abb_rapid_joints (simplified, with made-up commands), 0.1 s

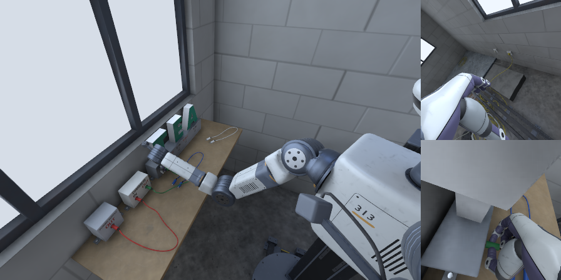R joints 21 29 55 74 -31 -101 99, 291 -751 831, 24 -17 -96, -93 -30 -18, 1, tips 14 35 105, 19 56 107, 6 46 62, -10 43 55, -22 42 50. L joints 119 19 -80 108 86 -100 88, 451 -13 1244, 0 0 -100, -100 0 0, 96, tips 15 12 123, 21 -106 124, 4 -106 125, -13 -107 122, -28 -104 102. Torso joints 714. Base. Camera 517 -78 1593, -47 -61 -64, -79 61 0
T_ROB_R: MoveAbsJ [21.3,29.0,55.0,73.6,-31.4,-101.1,99.2], v10, fine, tool0;
T_ROB_R: g_MoveTo 0.6;
T_ROB_R: Set_thumb [13.9,35.3,105.4];
T_ROB_R: Set_index [18.6,56.3,107.3];
T_ROB_R: Set_middle [6.2,45.5,62.2];
T_ROB_R: Set_ring [-10.3,43.3,54.9];
T_ROB_R: Set_little [-22.3,42.3,50.1];
T_ROB_L: MoveAbsJ [119.4,18.9,-79.7,108.0,85.6,-99.7,88.1], v10, fine, tool0;
T_ROB_L: g_MoveTo 96.0;
T_ROB_L: Set_thumb [15.0,12.0,123.1];
T_ROB_L: Set_index [21.1,-105.6,124.2];
T_ROB_L: Set_middle [4.0,-106.2,125.3];
T_ROB_L: Set_ring [-12.6,-106.9,121.5];
T_ROB_L: Set_little [-28.2,-104.4,102.2];
Set_torso [713.7];
Set_base [0.0,0.0,0.0];

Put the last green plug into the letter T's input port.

T_ROB_R: MoveAbsJ [21.6,29.5,54.9,72.6,-31.4,-100.8,99.3], v40, fine, tool0;
T_ROB_R: g_MoveTo 0.4;
T_ROB_R: Set_thumb [17.9,46.3,100.4];
T_ROB_R: Set_index [21.6,44.3,100.2];
T_ROB_R: Set_middle [6.2,45.7,61.9];
T_ROB_R: Set_ring [-10.4,43.3,55.9];
T_ROB_R: Set_little [-21.3,42.3,51.1];
T_ROB_L: MoveAbsJ [119.4,18.8,-79.7,107.9,85.6,-99.7,88.1], v10, fine, tool0;
Set_base [0.0,-0.1,0.0];
